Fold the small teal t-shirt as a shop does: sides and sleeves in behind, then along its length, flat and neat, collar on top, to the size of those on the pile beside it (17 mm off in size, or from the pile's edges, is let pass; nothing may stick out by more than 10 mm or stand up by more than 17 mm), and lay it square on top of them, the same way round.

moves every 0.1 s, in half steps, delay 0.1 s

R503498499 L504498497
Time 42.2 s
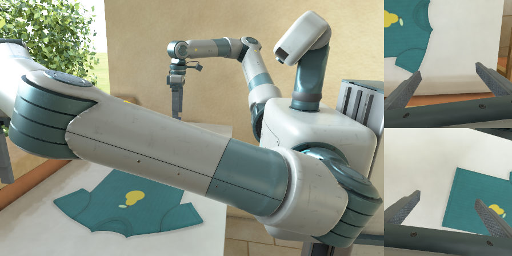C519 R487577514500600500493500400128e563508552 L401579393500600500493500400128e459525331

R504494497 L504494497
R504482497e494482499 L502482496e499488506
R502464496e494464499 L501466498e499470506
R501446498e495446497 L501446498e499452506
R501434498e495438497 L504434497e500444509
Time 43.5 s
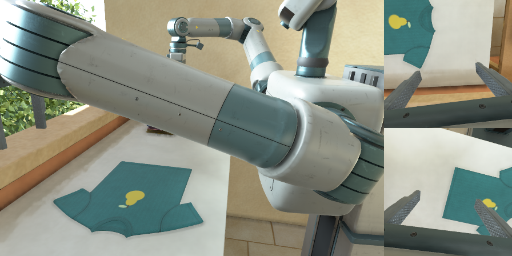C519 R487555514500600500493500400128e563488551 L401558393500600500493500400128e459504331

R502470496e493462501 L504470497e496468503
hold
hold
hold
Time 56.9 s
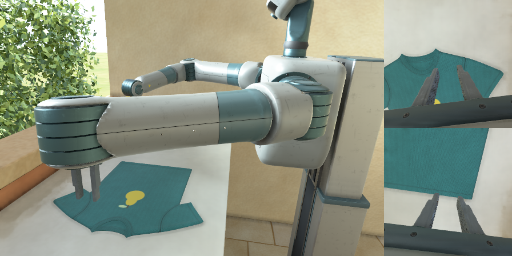C519 R441616510500600500401500516042e500534571 L426616416500600500401500517042e460533339

R500550500 L499550497e497528510
R500552500499502502500 L498552499e497526510
R499552502 L499554497e498526508
R502552501 L501552498
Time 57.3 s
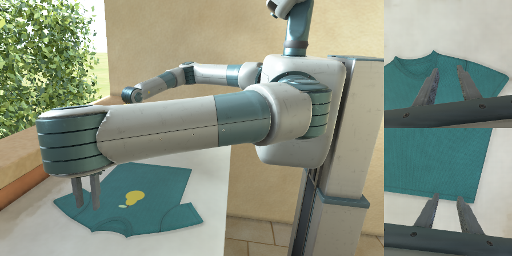C519 R441625510500600500401500517042e499538570 L425624416500600500401500517042e460537340

R501546503 L499546497
R502538501 L499538497
R500524500 L501524498
hold
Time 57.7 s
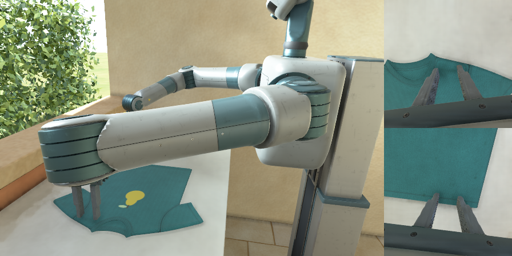C519 R441632511500600500401500517042e499542570 L425632416500600500401500516042e460542341

L503502499
L503500499
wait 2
R503500499
R503502499 L503502499
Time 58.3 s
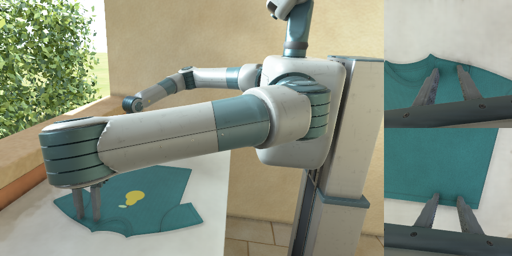C519 R440633511500600500401500517042e499543570 L425633416500600500401500517042e460543341

R503504499 L503504499
R502506501 L503506499
R502506501 L502506501
R502506501 L502506501
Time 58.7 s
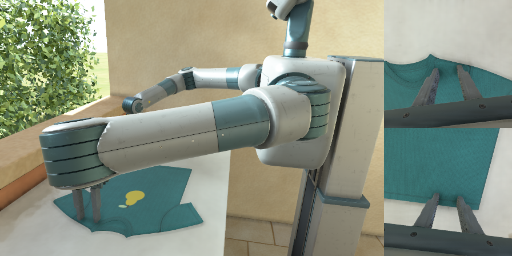C519 R441634511500600500401500517042e499544569 L425634416500600500401500516042e460543341

R501506498 L502508501
R503508499
L501508498
R503506499
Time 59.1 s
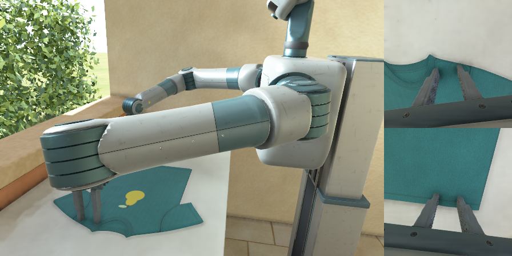C519 R441635511500600500401500517042e499544569 L425635416500600500401500516042e460544342

hold
L502506501
L502504501
R502504501
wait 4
R503504499500500500493 L503504499500500500493
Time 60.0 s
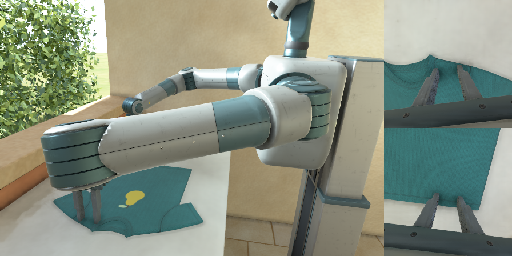C519 R441635511500600500401500517042e499545569 L425635416500600500401500516042e460544342

hold
L501502498500500500493
R503506499500500500493
L501504498500500500493
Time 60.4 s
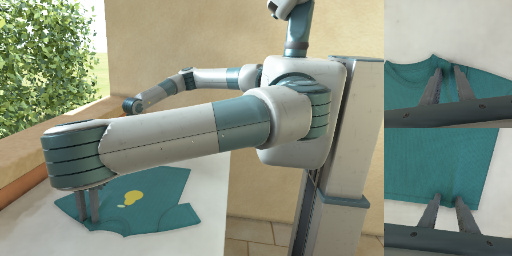C519 R441635511500600500401500517029e499544569 L425635416500600500401500517028e460544342

R502504501500500500493
L501504498500500500493
R502504501500500500493
L503504499500500500494
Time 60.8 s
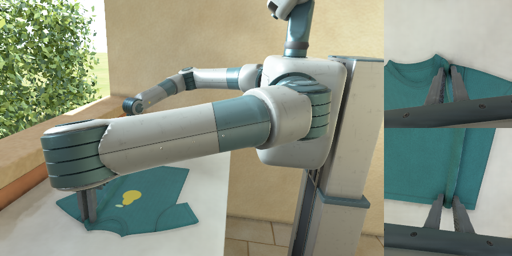C519 R441635511500600500401500517015e499544569 L425635416500600500401500517015e460544342

R503506499500500500494
L503504499500500500497
R503504499500500500497
L501504498500500500497
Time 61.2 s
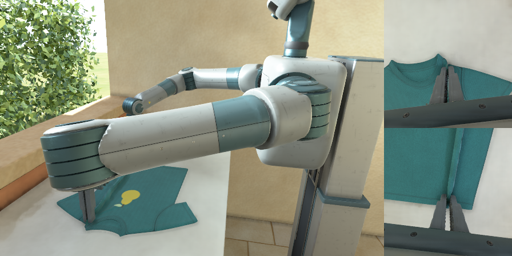C519 R440635511499600500401500517004e499544569 L425635416500600500401500517004e460544341

R503504499500500500497
R503506499
L501504498500500500504
R503504499501500498504
hold
R503506499
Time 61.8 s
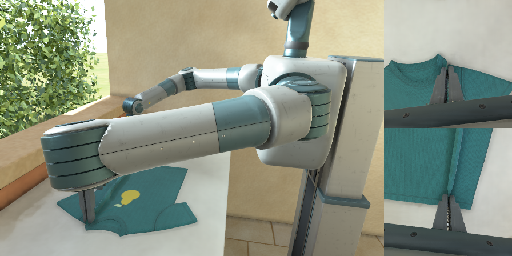C519 R440635511499600500401499517004e499544569 L425635416500600500401500517003e460544341

hold
hold
R503504499
hold
L501506498
R503506499
L501504498
R503504499
hold
hold
R503506499
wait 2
R504498500498498499500 L500496500499498502500
R506490501 L500488500
R509478500 L503476499
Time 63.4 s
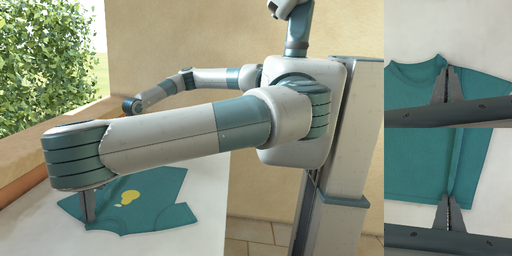C519 R440635511500600500401500517004e498544569 L425635416500600500401500517003e460544341

R509468500 L505466498
R512458499 L510458498
R512456499 L511456497
R514454498 L513454498
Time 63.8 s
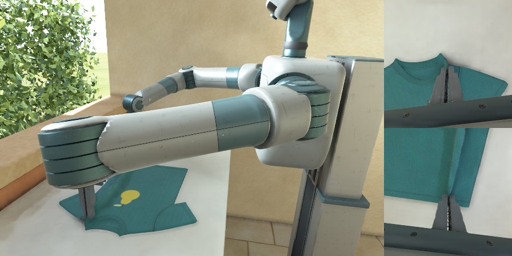C519 R441631511500600500401500516004e499542570 L426631416500600500401500516003e460542340

R514454498 L515452497
R517452498 L518452496
R522450496 L522450496
R524446497 L525448495e503468490
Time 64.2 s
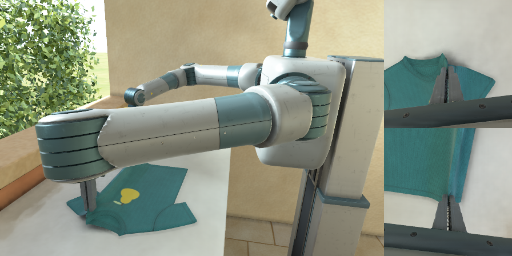C519 R444624511500600500401500516004e501539572 L428624415500600500401499516003e461538338

R529446497 L528446494
R531448496e510470512 L531446493
R534448495 L532448494
R537450494 L535450493
